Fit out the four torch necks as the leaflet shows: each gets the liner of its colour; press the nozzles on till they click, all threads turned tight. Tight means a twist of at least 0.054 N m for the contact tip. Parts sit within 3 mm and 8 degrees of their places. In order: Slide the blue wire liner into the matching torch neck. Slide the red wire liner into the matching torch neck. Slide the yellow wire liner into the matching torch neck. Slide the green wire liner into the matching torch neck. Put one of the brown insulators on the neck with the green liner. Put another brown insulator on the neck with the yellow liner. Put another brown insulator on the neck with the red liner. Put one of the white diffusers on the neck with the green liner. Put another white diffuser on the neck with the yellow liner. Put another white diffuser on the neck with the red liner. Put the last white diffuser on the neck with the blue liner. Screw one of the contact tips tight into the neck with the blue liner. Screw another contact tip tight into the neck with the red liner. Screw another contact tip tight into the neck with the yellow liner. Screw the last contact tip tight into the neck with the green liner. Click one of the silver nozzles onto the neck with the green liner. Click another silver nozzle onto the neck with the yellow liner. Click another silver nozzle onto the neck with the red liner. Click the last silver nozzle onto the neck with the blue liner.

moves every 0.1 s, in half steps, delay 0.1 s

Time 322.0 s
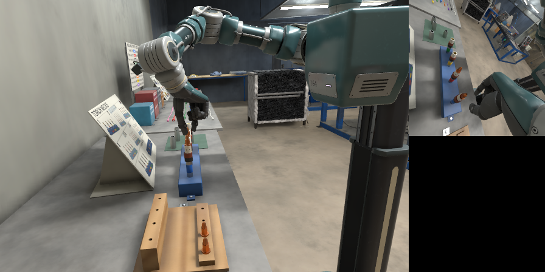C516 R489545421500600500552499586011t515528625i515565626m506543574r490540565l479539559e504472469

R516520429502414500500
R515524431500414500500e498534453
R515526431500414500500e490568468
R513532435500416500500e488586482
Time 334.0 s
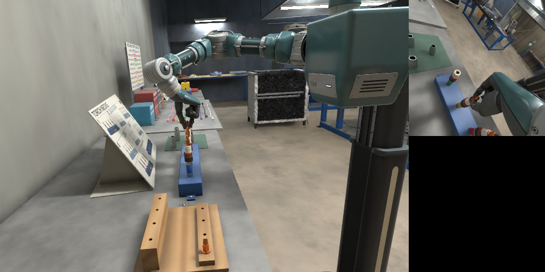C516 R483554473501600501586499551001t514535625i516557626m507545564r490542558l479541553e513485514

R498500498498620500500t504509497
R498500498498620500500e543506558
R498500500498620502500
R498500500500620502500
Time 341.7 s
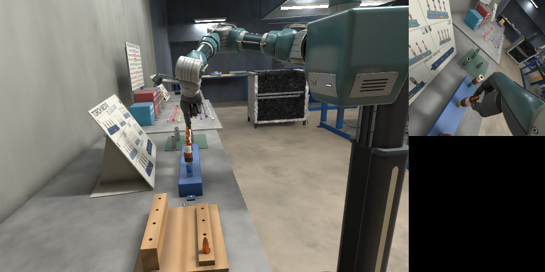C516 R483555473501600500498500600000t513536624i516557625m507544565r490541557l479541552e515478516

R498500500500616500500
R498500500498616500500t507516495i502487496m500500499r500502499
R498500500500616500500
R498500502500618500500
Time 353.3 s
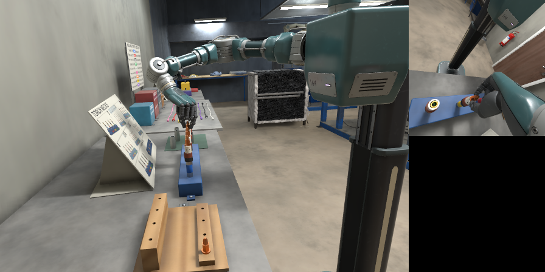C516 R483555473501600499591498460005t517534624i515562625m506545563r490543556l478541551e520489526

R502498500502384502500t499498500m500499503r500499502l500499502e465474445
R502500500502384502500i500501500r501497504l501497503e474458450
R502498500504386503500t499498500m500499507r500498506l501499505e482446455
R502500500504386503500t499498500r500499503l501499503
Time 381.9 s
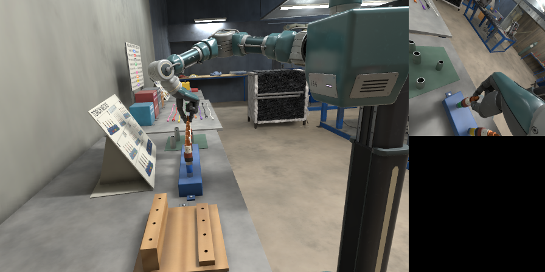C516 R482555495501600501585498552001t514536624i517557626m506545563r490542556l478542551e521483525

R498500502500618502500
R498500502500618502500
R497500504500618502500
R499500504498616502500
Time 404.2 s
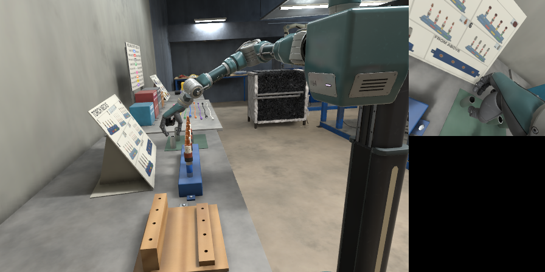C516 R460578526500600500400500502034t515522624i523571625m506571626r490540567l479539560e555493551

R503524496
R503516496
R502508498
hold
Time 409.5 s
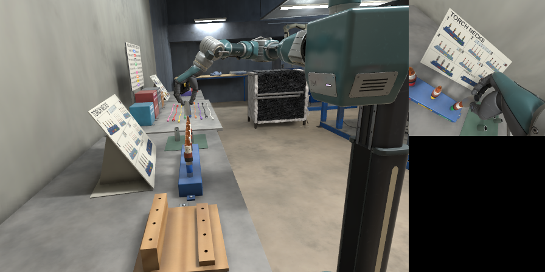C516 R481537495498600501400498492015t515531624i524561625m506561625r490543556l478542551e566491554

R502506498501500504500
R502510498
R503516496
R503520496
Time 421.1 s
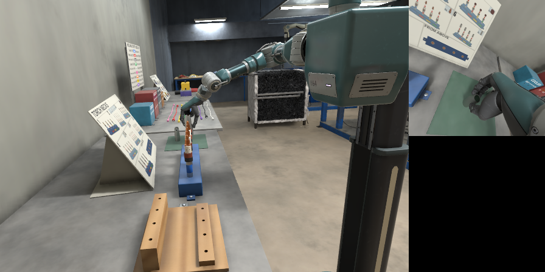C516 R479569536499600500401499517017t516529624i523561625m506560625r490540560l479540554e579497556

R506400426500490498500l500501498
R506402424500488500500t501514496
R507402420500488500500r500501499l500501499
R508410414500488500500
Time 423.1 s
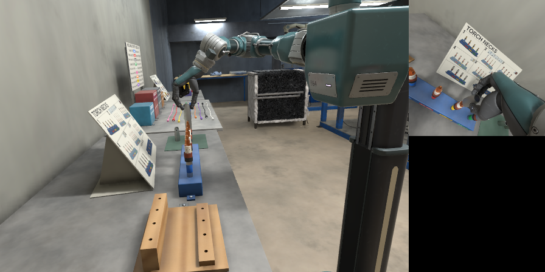C516 R483537473500600501400500493016t515529624i523561625m506560625r490542556l478542551e548486547

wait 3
R502500498502500502500
R503502496
R503504496504500503500
R500506498
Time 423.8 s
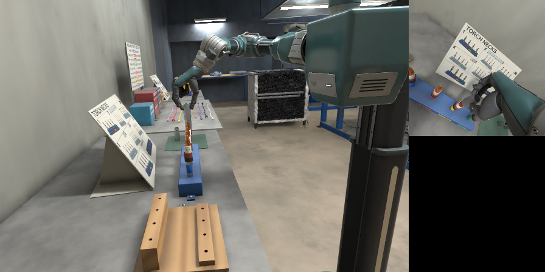C516 R483538473499600501400499493016t515529624i523561625m506560625r490542556l478542551e548486547

R500508498
R502510498
R502514498
R502520498
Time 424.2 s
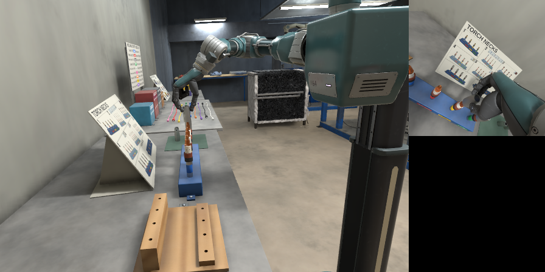C516 R482540473499600502400499493016t515529624i523561625m506560625r490542556l478542551e547486547

R502524498t500513497m499490496r500501499
R504524497502502500500
R502520498502516500500
R502514498500532500500
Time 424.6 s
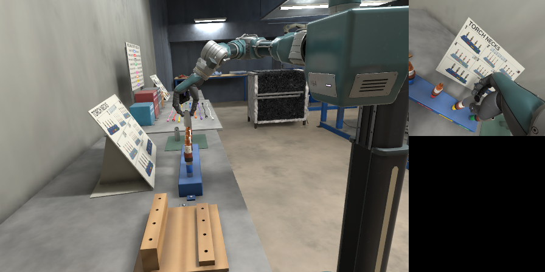C516 R483544473498600503400499493016t515529624i523561625m506559625r490543556l478542551e546488547

R501510496500540500500
R503508496500542500500
R503508496500542500500e461490473
R502506498500542500500
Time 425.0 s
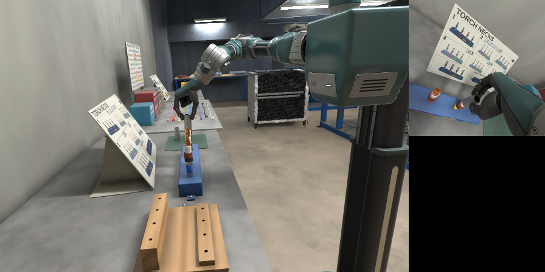C516 R483547473499600503402499517016t515529624i523561625m505559625r490543556l478542551e540488543

R502506498502542500500
R502504498502542500500
R502502498502542500500
R502502498500540500500
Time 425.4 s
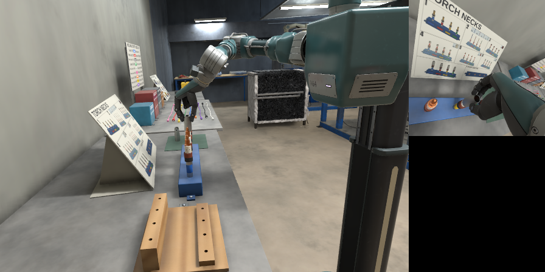C516 R483548473500600503411498545016t515529624i523561625m505559625r490543556l478542551e532486537

R502502498500526500500
hold
hold
R502504498t501517495i499494498m500489494
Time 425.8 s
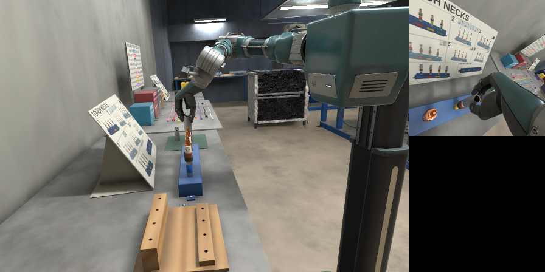C516 R483549473500600504421498561016t515529624i523561625m505559625r490543556l478542551e528486533

R502510498t502526491i499489497m500485492r500500501l500500501
R502514498t503528489i498488496m500484491
R502518498500500498500t503529489
R503518496m499483491r500501499l501500500
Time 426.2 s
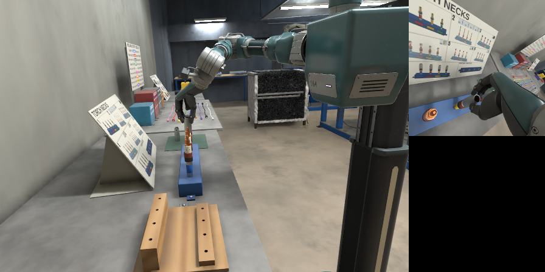C516 R483550473500600504421498561015t515529624i524560625m506559625r490543556l478542551e528487533

R503520496i498488496
R503522496
R503522496
R503518496
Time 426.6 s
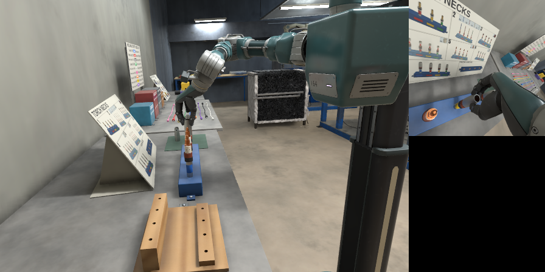C516 R483552473501600504421498561015t514530624i524560625m508560625r490543556l478542551e527488533

R503518496
R503516496
R503512496t504530488i497488495m498485493
R503506496
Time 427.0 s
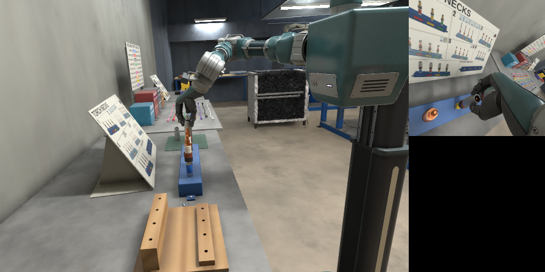C516 R483553473500600504421498561015t514529624i524559625m508560625r490543556l478542551e527488533

R503502496
R502498498
R502494498
hold
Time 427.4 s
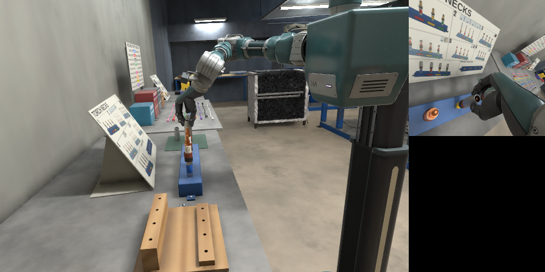C516 R483552473501600504421498561015t513530624i523560625m507560625r490543556l478542551e527488533

R502494498
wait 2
R502496498t502515496i499493498m499491497
R502498498t499500500i500499500m500499500
Rt500499500i500501500m500501500
R502498498t500499500i500502500m500502500
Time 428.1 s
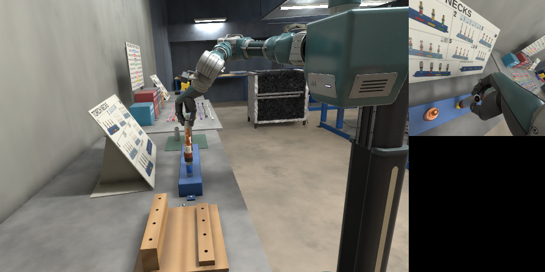C516 R483552473501600504421498561017t513529624i523560625m507561626r490543556l478542551e527488533

Rt500499499i500502499m500502499
R502494498t500498500i500503500m500503500
R502484498t501493500i500509501m500510500r500498504l500498502
R502470498t502495501i500508501r500499503l500499502
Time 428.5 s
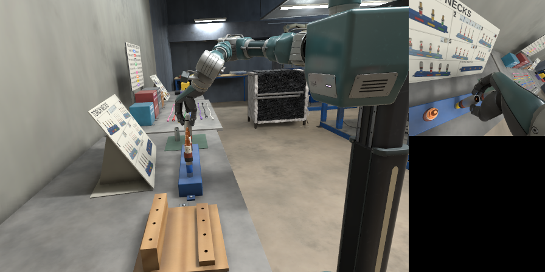C516 R483552473501600504421499561021t513527624i524563625m507563626r490543556l478542551e527488533

R501462508t502497500m500505499r500498507l500498505
R497458524500498500500r500500504l500500504
R489462553500494500500r500500504l500499502
R481468582500490502500r500500502l500500502
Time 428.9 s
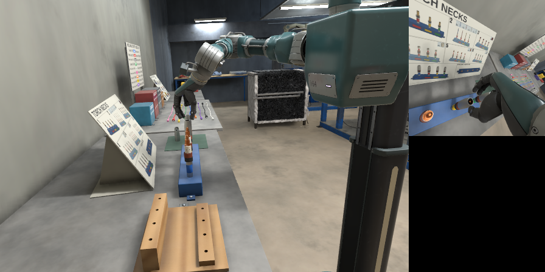C516 R482545475501600504421499561034t515522624i524571626m507571625r490541562l478540556e530485535

R476476604500486502500r500500502
R473480611498484502500e597514557
R471492613498482502500r500499501l501500501
R470504615500482502500r500499501l501500501
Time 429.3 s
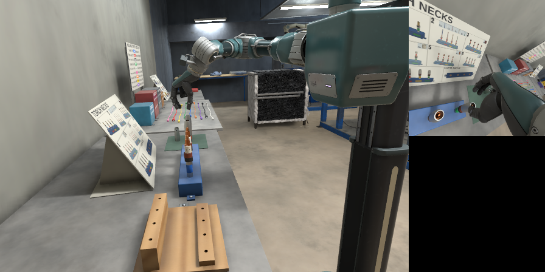C516 R477540494501600503416499554034t515522624i524571626m507571625r490541565l478540558e547487547

R473522613500480502500r500499501
R473534611500480502500l500499501
R474548605500480502500
R474558599500480502500
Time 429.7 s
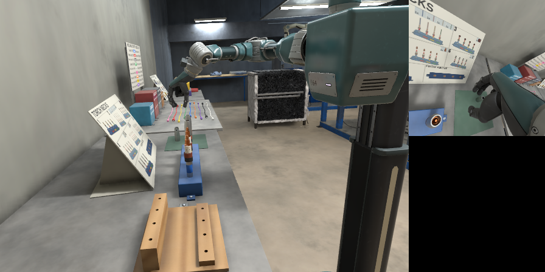C516 R471543517500600502409499542034t515522624i524571626m507571625r490540566l479539559e562492553

R477568594500480502500
R478574592500480502500
R478578588498482502500
R479578584498486502500
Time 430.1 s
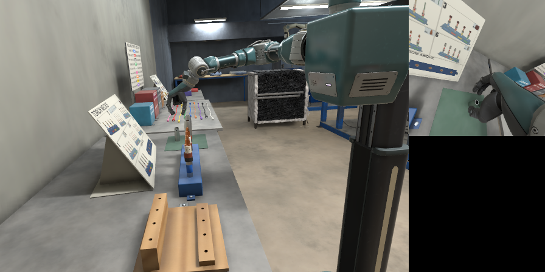C516 R466556537500600501404499529034t515522624i524571626m507571625r490540566l478539559e568494555

R480570570500490500500
R485560552502492500500
R492544527
R499528510500498502500
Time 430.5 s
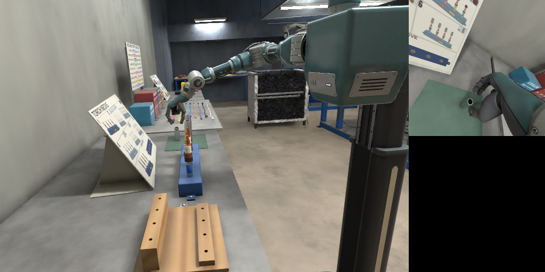C516 R462571552500600500402500520034t515522624i524571626m507571625r490540566l478539559e564495554

R502514500
R502506498
hold
hold
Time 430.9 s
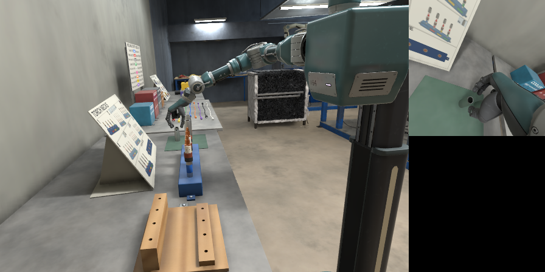C516 R461575554499600500402499520034t515522624i524571626m507571625r490540566l478539559e563496553

hold
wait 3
R504500497
hold
R504498497
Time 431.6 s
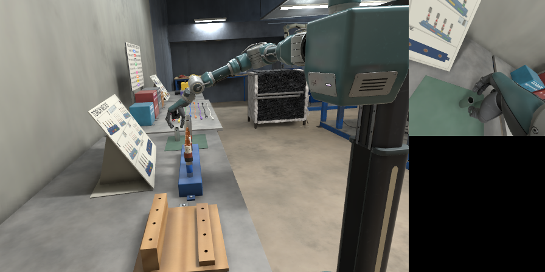C516 R461575553499600500402499519034t515522624i524571626m507571625r490540566l478539559e563496553

hold
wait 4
R500510498
R501520496
R501530496500498498500e480500495
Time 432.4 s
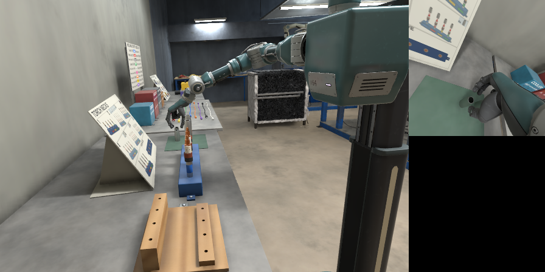C516 R461576553499600500402499520034t515522624i524571626m507571625r490540566l478539559e562496553

R501528496e480500495
R500522498e482500496
R503516496
R504508497
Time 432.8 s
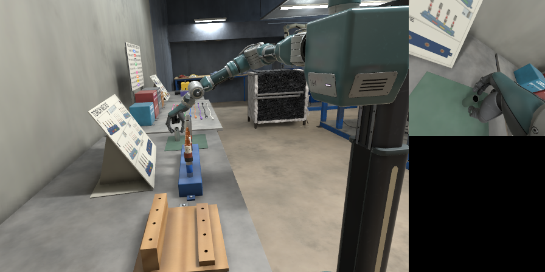C516 R461582553500600500402500519034t515522624i524571626m507571625r490540566l478539559e559496552

hold
hold
hold
Rt500502500i500496500m500498500
Rt500505500i500494500m500495500
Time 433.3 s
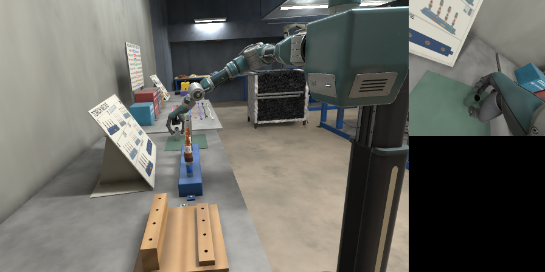C516 R461583553500600500402500519034t515522624i524571626m507571625r490540566l478539559e559497552

Ri500494500
Rt500504500i500494500m500495500
Rt500504500i500494500m500495500
Ri500494499m500495500
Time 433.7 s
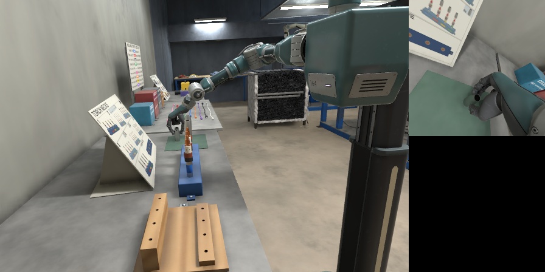C516 R461583553500600500402500519023t515527624i524564626m507566625r490540566l478539559e559497552

Rt500499500i500499499m500495500
Rm500495500
Rt501505499i499497499m500499499
Rt501512498i499494499m499498499r500501498l501501498
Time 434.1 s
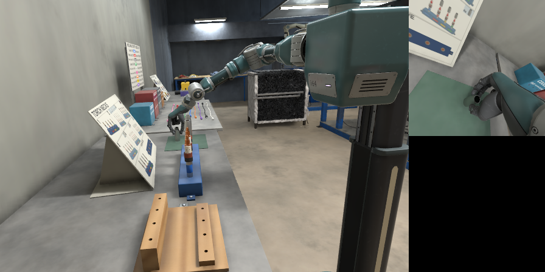C516 R461583553500600500402500519020t515526624i524562625m507561626r490540566l478539559e559497552

R503496496t501511498m499499499r500500497
R503486496t501510498i499494499m500497499r500500497l501501497
R503470490i499493498m500496498r500500497
R508448471r500500497l500500498
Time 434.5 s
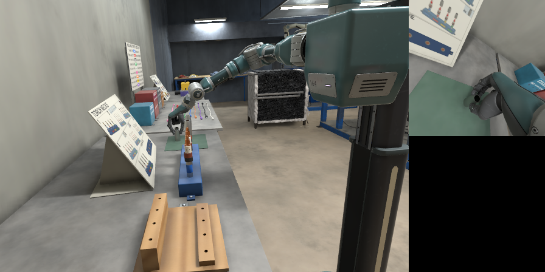C516 R461582553500600500402500519017t515529624i524561626m506562625r490540563l479540557e559496552

R513432449500498500500t501510497r500500497l500500498
R519418432500496500500t501512497i499493498m500496498r500500497l500500498
R521414420500494500500t501513496i499492497m500495498l500501498
R522412414500492500500t501514496r500501497l500501498
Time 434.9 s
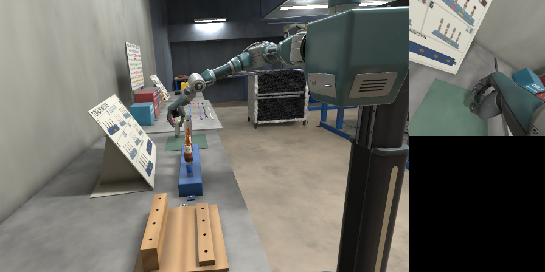C516 R463570545500600500402500518017t515529624i524561626m506561625r490540560l479540554e565495554

R520414412500492498500i498492497l500501498
R520414410500492498500l500501498
R522416408500490498500r499501499
R525420406500490500500
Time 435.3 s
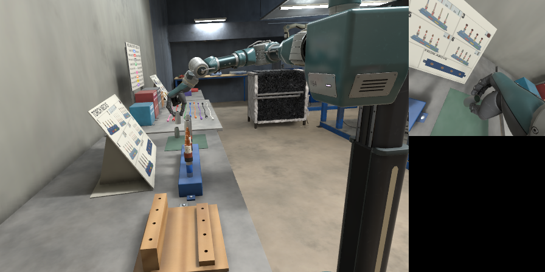C516 R467553528500600500401500513016t515530624i524560625m506561625r490541557l478541552e568494555

R523426402500490500500
R524434396500490500500r500502499
R525440392498490498500e463476487
R527450389498492498500
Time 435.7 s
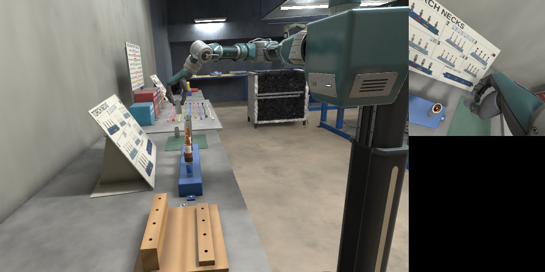C516 R471538509499600501400499506016t515530624i524560625m506561625r490542556l478542551e565492554

R528460385500492500500
R530478381500492500500
R528490381500490498500
R528502379500492498500
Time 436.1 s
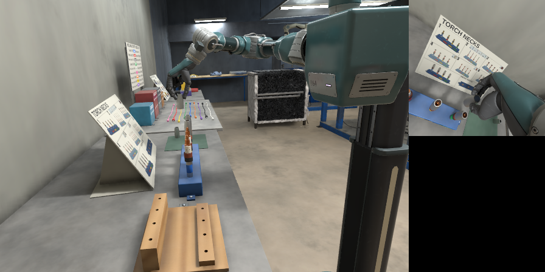C516 R476530487500600500400500500016t515530624i524560625m506561625r490543556l478542551e554487550

R528512381500492500500e425470456
R528518383498494500500
R527518393498494500500
R524522414
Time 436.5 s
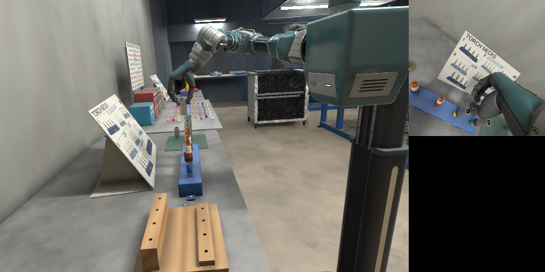C516 R481532463500600500400500495016t515530624i524560625m506561625r490543556l478542551e538481541

R516524440500496500500
R510522469
R506514489
R502506498
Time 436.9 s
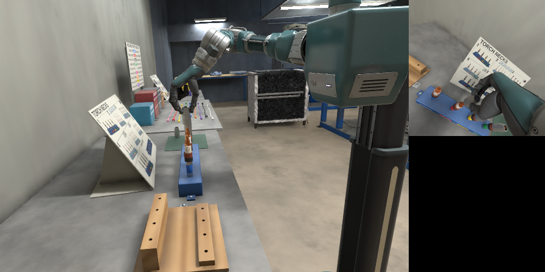C516 R484537450500600500400500493016t515530624i524560625m506561625r490543556l478542551e528480533

hold
hold
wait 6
R502500500
hold
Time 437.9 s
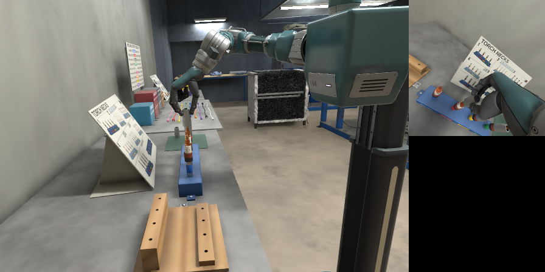C516 R484538450500600500400500492016t515530624i524560625m506561625r490543556l478542551e528481533

hold
hold
R502500498
R502502500498500498500
R500504500497500496500
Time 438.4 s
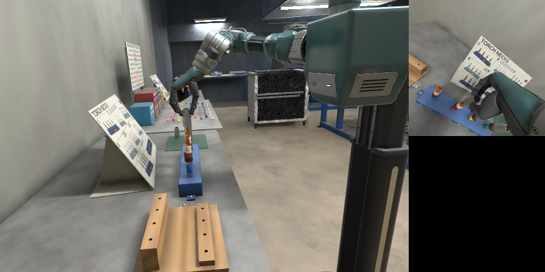C516 R484538450500600500400500492016t515530624i524560625m506561625r490543556l478542551e528481533

R500506500
R502508498498500500500
R504510499
R502516498
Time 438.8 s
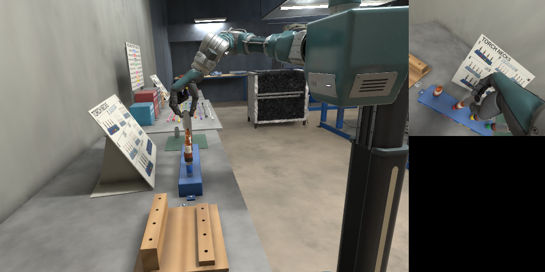C516 R484540451502600498400502493016t515530624i524560625m506561625r490543556l478542551e529482534

R502522498
R502524498t502513496i498491497
R503522496500504500500
R503518496500516500500
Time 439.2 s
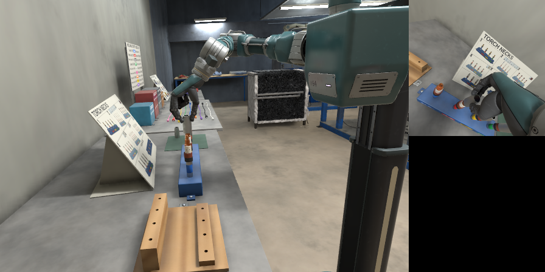C516 R484544451502600498400502493016t515530624i523560625m506561625r490543556l478542551e529484534

R502514498500532500500
R502510498500540500500e473496472
R502510498500542500500
R502508498502542500500
